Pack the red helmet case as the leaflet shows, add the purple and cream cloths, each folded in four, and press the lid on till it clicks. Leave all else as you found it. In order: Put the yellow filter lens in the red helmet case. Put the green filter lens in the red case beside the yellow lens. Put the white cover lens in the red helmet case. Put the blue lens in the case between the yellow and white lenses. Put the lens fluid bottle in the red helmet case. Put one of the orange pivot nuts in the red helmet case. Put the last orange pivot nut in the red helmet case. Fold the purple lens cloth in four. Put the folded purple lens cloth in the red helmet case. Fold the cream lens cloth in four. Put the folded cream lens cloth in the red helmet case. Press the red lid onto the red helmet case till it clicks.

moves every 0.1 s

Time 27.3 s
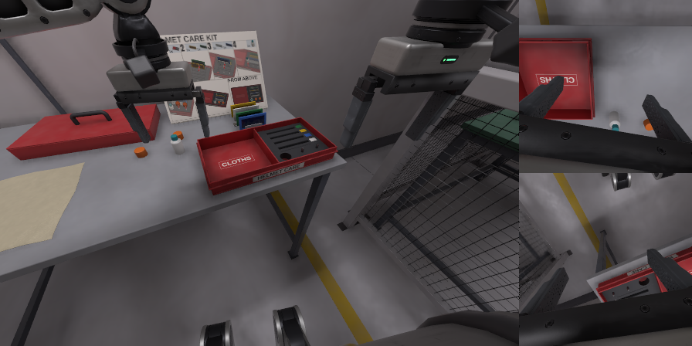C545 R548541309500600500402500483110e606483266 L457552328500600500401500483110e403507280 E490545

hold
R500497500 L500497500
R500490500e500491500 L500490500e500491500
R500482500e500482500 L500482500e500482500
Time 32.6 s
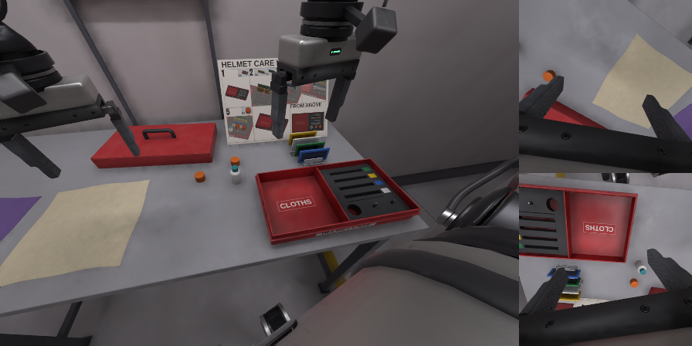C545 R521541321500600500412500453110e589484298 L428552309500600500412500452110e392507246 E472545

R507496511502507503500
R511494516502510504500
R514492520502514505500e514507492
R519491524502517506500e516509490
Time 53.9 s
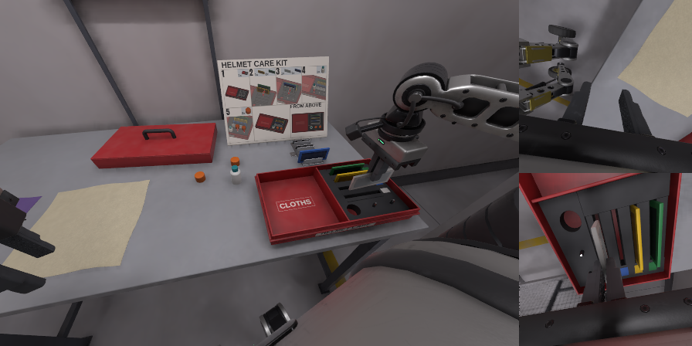C545 R572582327512599503481500598005e619531278 L421569270500600500452500588040e376522215 E472545

R501517497
R500505500
hold
hold
R500500500
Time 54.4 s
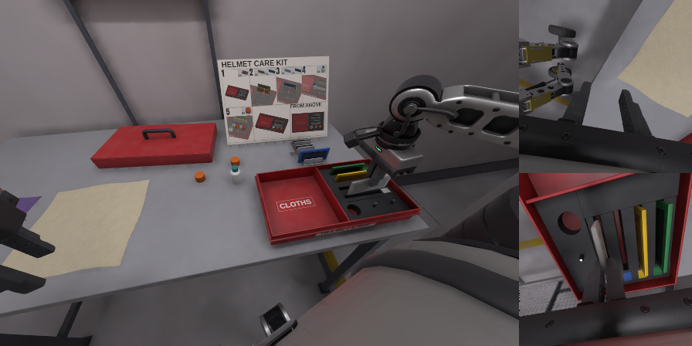C545 R572585326512599502481500598005e620530277 L421569270500600500452500588040e376522214 E472545

hold
R500502500
R500506501500500499500
R500508501
R500507500
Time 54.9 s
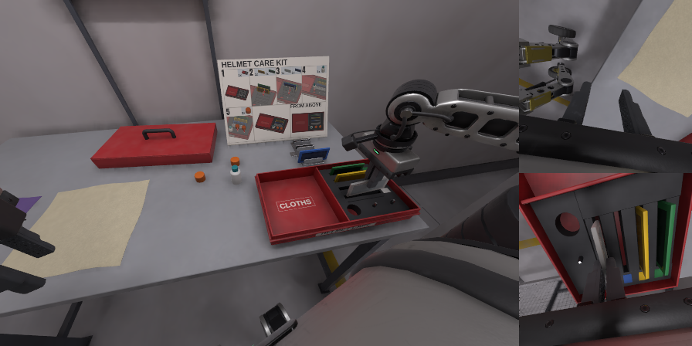C545 R572587326513599502481500598005e619530278 L421569270500600500452500588040e376522214 E472545

R499505499
R497504499
R497505500500500502500
R500506500499501504500
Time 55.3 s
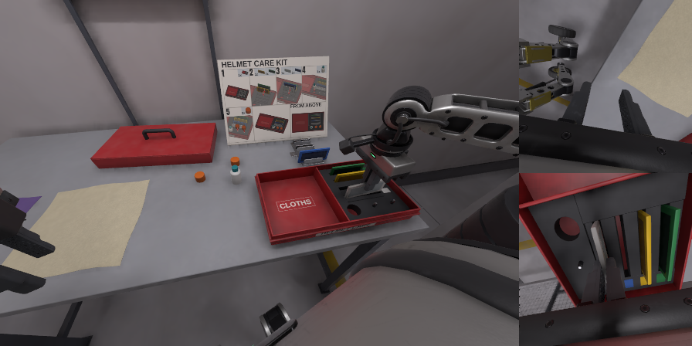C545 R571589326512599503481500598005e619530278 L421569270500600500452500588040e376522214 E472545

R502509500499501507500
R502513500499500508500
R502511500499500507513
R501505501
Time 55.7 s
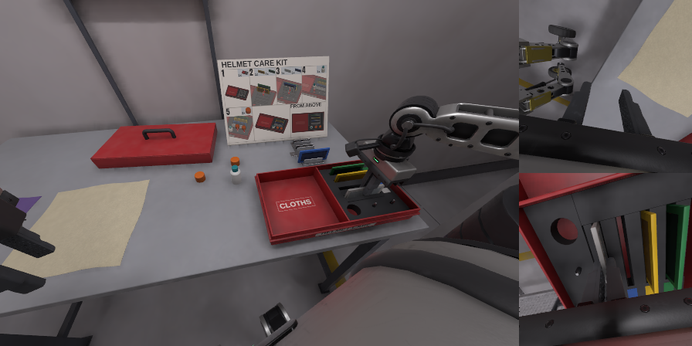C545 R572594326501600500482500598016e620530274 L421569270500600500452500588040e376522214 E472545

R501501501
hold
hold
hold
R499484501
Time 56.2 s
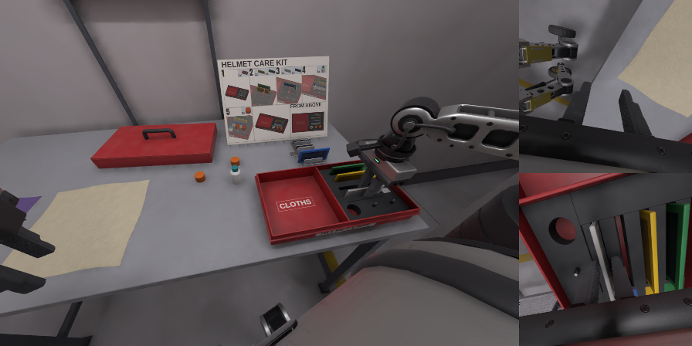C545 R572593326501600500482500598018e620530273 L421569270500600500452500588040e376522214 E472545

R496470506
R487476521
R478489537499499500503
R473496545
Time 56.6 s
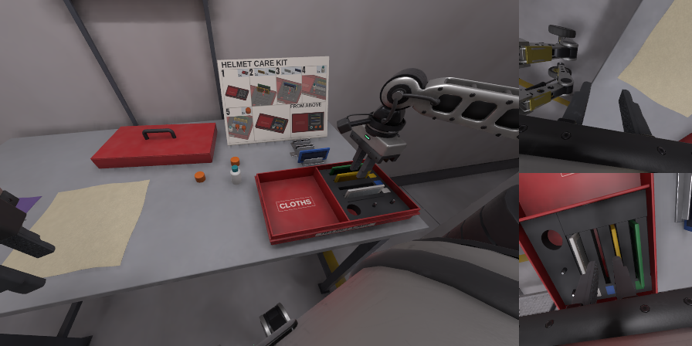C545 R565585338500600500481501598021e617530284 L421569270500600500452500588040e376522214 E472545

R472497547500500500500
R471497547
R471497547501500500503
R472497547e467499540 Le500501500
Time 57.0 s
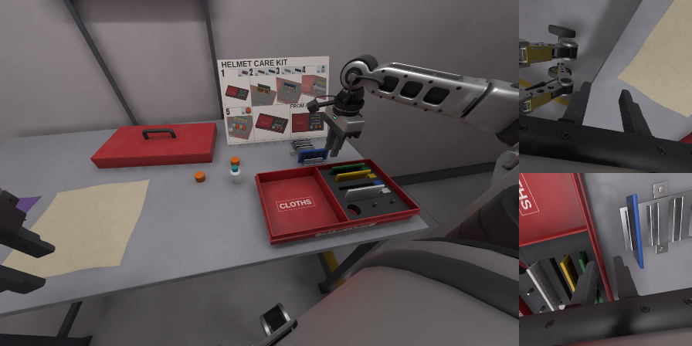C545 R553583359500600499481501598024e605532306 L421569270500600500452500588040e376522214 E472545

R474497544
R484497527
R495500509
R501500501
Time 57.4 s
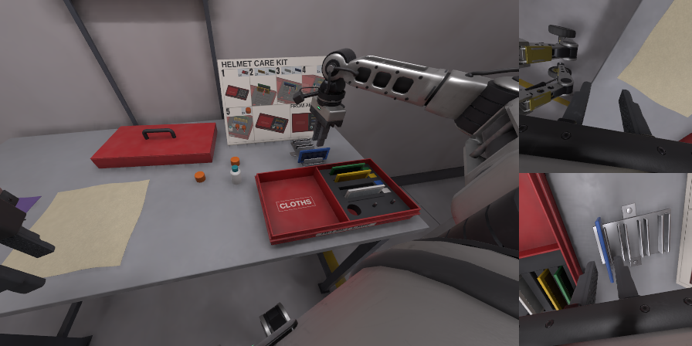C545 R547582368500600500481500598024e595531316 L421569270500600500452500588040e376522214 E472545

hold
R500502500
R500511500
R501521500
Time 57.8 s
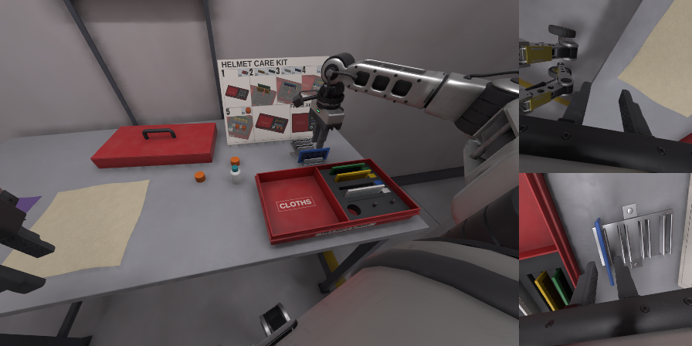C545 R547586368500600500481500598024e596531315 L421569270500600500452500588040e376522214 E472545

R501526500
R500525500
R499515500
hold
